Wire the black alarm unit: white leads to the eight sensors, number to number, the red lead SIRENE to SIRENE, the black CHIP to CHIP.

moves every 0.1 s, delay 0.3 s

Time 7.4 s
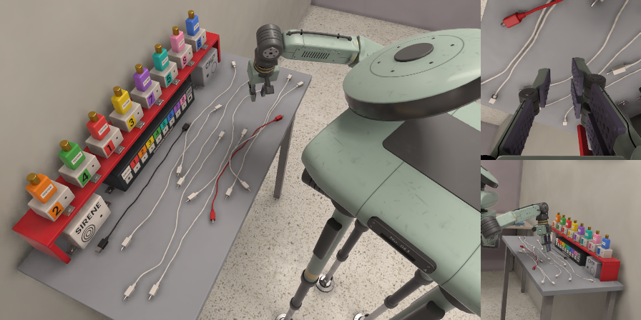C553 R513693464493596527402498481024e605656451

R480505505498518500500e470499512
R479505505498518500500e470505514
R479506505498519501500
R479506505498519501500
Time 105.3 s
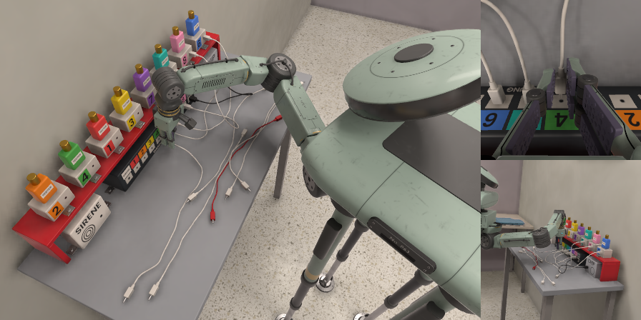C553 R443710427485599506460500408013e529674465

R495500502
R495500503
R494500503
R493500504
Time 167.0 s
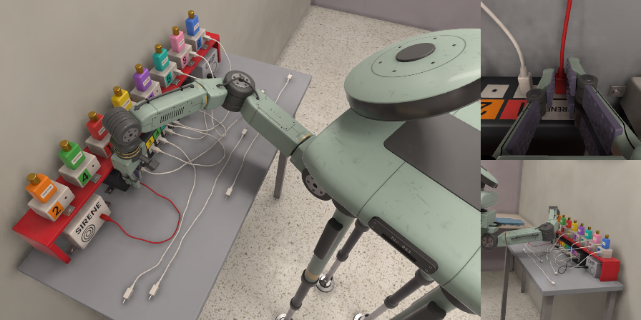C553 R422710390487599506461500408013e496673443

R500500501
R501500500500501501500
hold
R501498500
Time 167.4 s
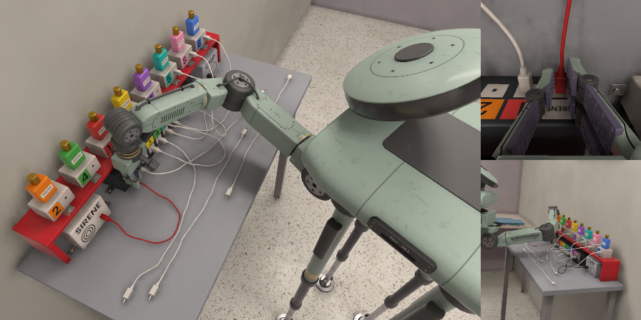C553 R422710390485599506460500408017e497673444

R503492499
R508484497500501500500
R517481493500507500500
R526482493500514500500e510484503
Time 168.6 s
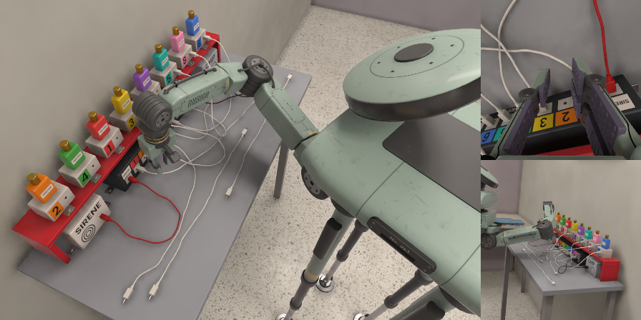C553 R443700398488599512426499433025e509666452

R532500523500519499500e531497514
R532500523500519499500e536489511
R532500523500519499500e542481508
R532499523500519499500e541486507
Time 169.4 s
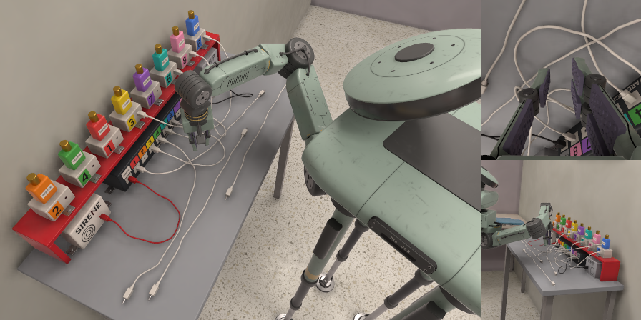C553 R469700418496599516402499480025e540659464

R531501523500518499500
R531503522500518499526
R531507523500519500500
R528510521500518500500
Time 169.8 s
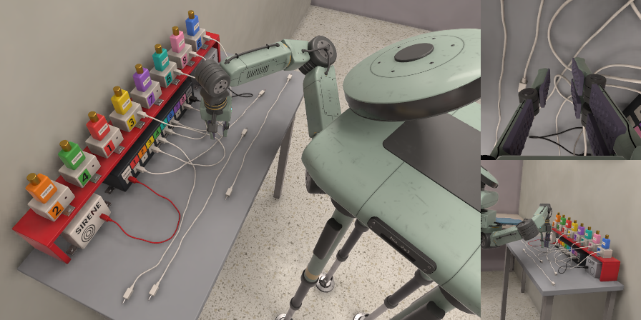C553 R484700429501599515401499512025e557659466

R524512519500513499500e531504497
R519512515500507499500e527499494
R510507508e516497495
hold
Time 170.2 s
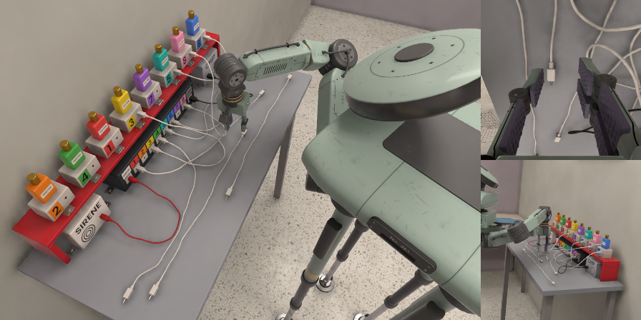C553 R497704438505599515408499538044e573662467

hold
hold
hold
R500506500500500500474
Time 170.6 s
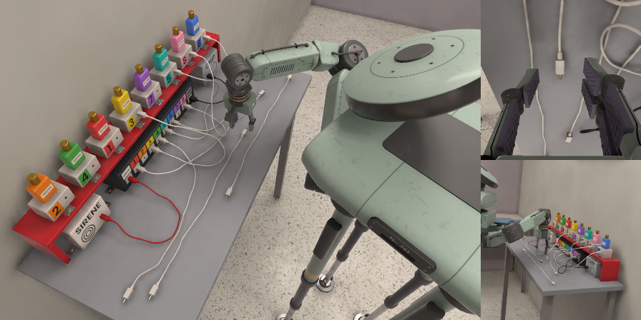C553 R501706441506599514409500542051e580662465

R501513500
R501519500
R501522500
R500519499
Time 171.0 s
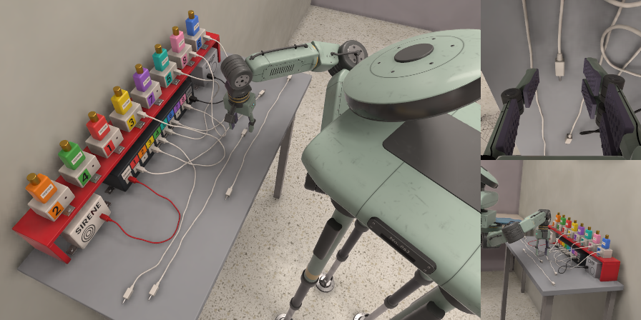C553 R501708441506599514409500542050e580662465

R500513500
R500507500
hold
hold
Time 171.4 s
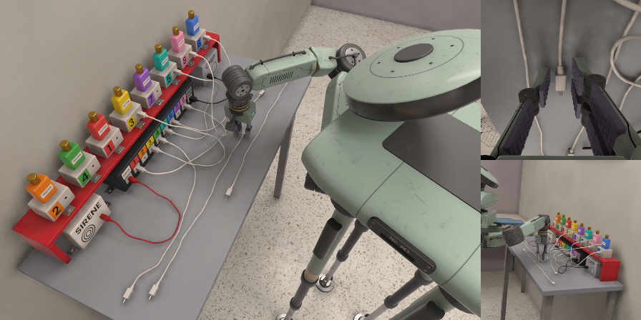C553 R501716441507599514409500542025e581666466

R500500500500501500475
hold
R500500500500500500500
hold
hold
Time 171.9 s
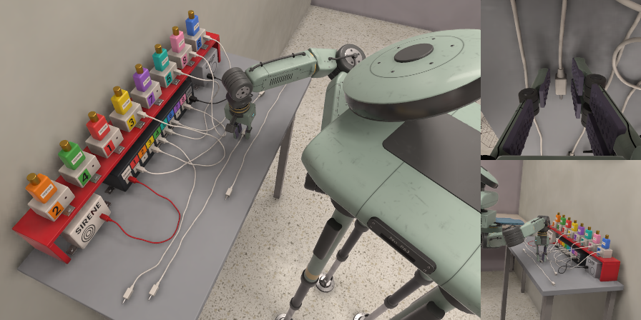C553 R502718441507599514409500542024e581667467

hold
hold
hold
R500491500500499500500
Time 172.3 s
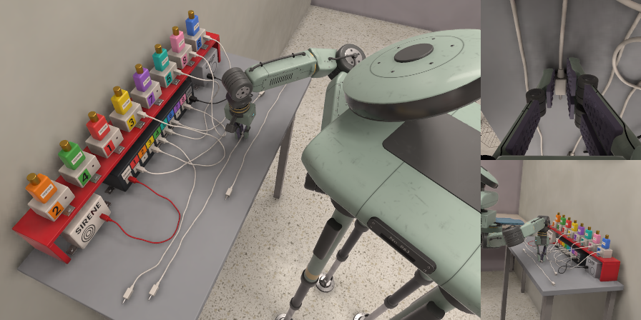C553 R502718441507599514409500542013e581667467

R499481499500497500500
R498474497500491500500
R496471494500485500500
R492472487500482500500
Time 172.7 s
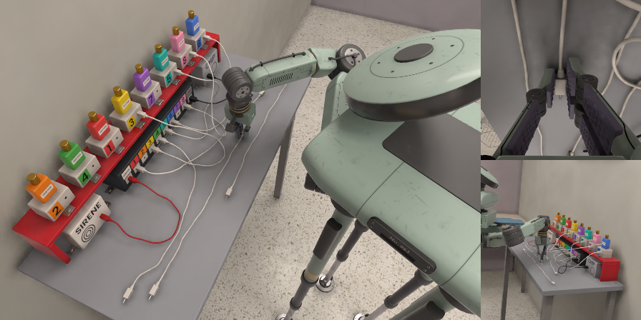C553 R501716441506599514409500542013e581666466

R488475482500481500500
R485479478500481499500
R484483477500482499500
R482485476500482500500
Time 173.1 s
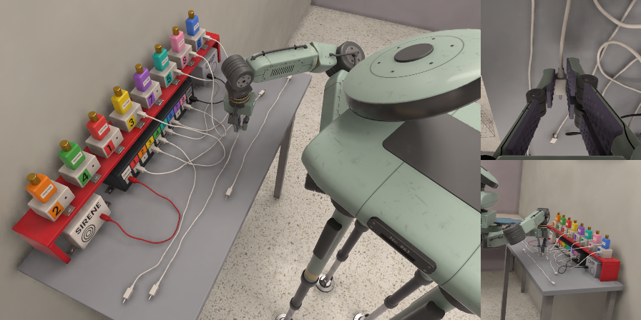C553 R500704438503599515403499523013e578663466

R480487476500482501500
R478492477500482500500e471492497
R475495477500482500500
R473498479500482500500
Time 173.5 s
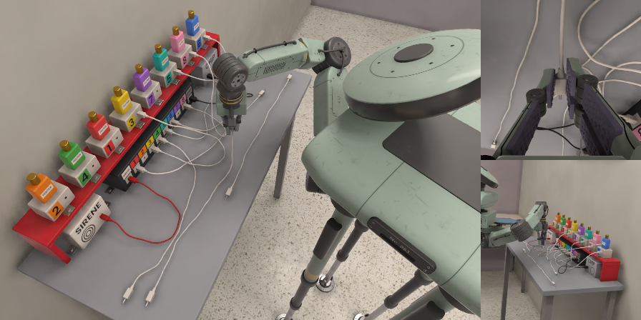C553 R492696428499599516400500495013e566660466

R472500480500482501500
R473502481499482501500
R472503481499482501500
R472504482500482500500
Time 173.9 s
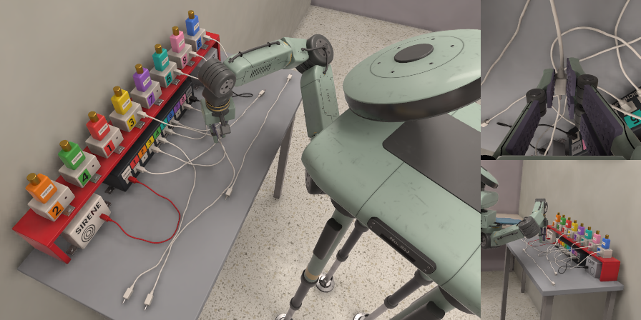C553 R483693419496599516404500471013e551657465

R471504482500481500500
R470506483500481501500
R470508487500482501500
R470510491500482501500e477508494
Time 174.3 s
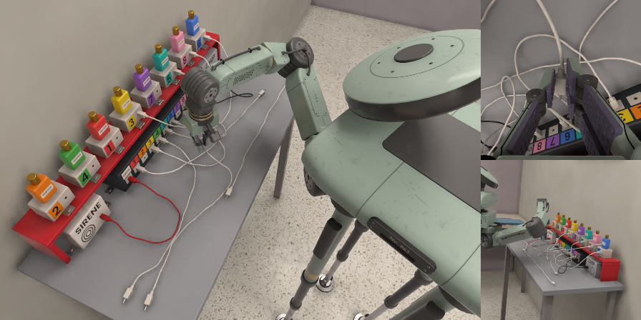C553 R470694410491599513417500444013e537659463

R470513494500482501500
R471516499500482501500
R471518503500483501500
R470520506500487500500
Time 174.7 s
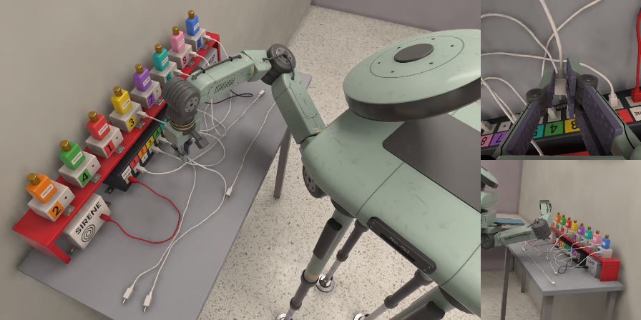C553 R457698404488599510436500423013e525663460

R470520507500492500500
R475516507
R481511507500499501500
R491504504
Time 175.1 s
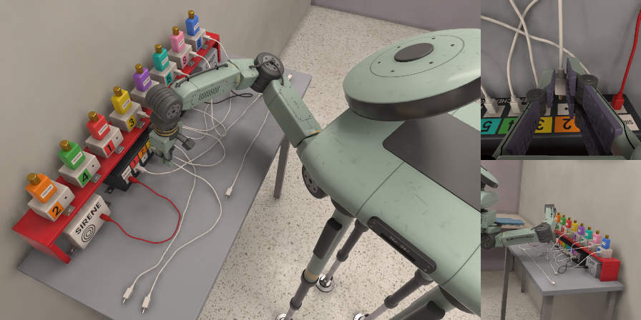C553 R444705405486599507457500410013e517670459

hold
hold
R500500501
R498500501
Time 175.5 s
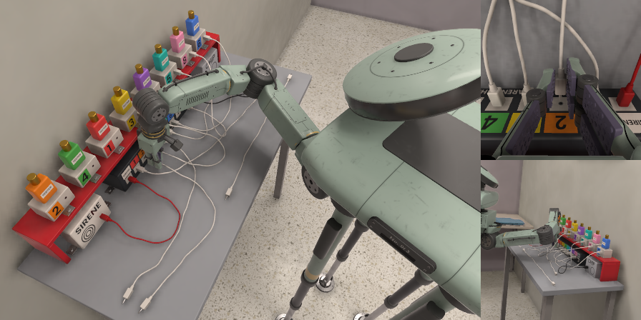C553 R435710407486599506460500408013e513673457

R496500502e499496498
R495500502
R495499502
R496500501
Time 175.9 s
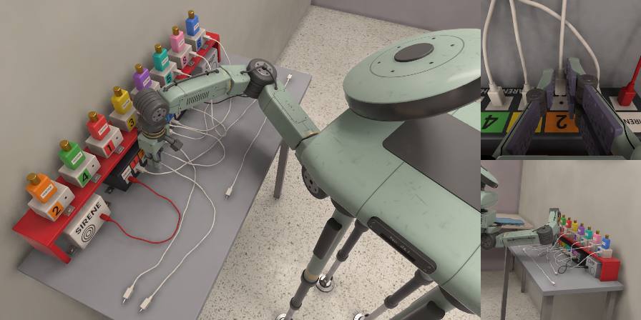C553 R435710408485599506460500408013e513673457

R496500501
R495500503
R494500503
R494500503
